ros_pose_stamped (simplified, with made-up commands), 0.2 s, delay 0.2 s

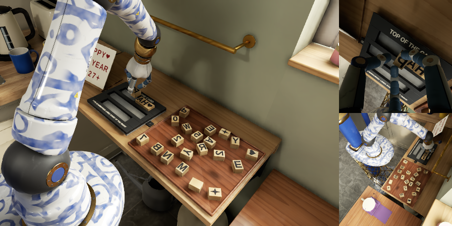R 497 262 72, -1 35 -94, 0 -94 -35, 25, tips 0 -18 144, 21 9 146, -20 9 146. Base. Camera 20 -359 605, 57 51 -65, 69 -72 4
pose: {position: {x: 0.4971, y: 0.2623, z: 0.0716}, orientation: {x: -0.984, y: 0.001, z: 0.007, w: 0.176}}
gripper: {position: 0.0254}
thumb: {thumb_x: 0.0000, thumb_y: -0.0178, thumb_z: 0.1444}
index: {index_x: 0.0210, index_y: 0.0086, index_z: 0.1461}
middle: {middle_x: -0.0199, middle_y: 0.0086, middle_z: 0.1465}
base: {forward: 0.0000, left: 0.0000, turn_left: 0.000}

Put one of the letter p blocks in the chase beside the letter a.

pose: {position: {x: 0.4963, y: 0.2638, z: 0.0672}, orientation: {x: -0.984, y: -0.004, z: 0.003, w: 0.177}}
gripper: {position: 0.0109}
thumb: {thumb_x: 0.0000, thumb_y: -0.0175, thumb_z: 0.1443}
index: {index_x: 0.0131, index_y: 0.0071, index_z: 0.1435}
middle: {middle_x: -0.0119, middle_y: 0.0071, middle_z: 0.1438}
